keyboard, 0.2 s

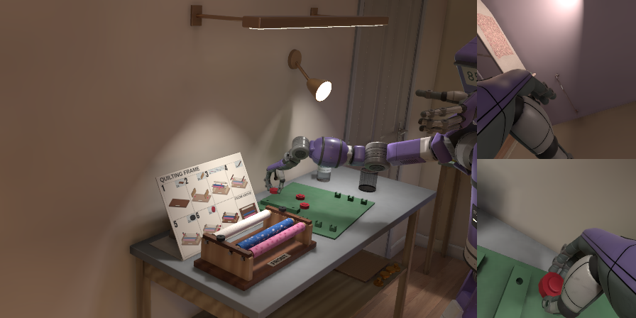R 178 742 1956, 0 100 -1, -70 0 72, 30, tips 15 23 124, 24 68 125, 6 68 125, -10 43 56. L 423 216 1137, -98 0 19, 18 -28 94, 96, tips 15 12 123, 21 -106 124, 4 -106 125, -13 -107 122. Base. Camera 805, 1 30 95, 100 -4 0

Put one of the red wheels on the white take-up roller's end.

R> d1 r12 s12 k6 e3 j2 x15
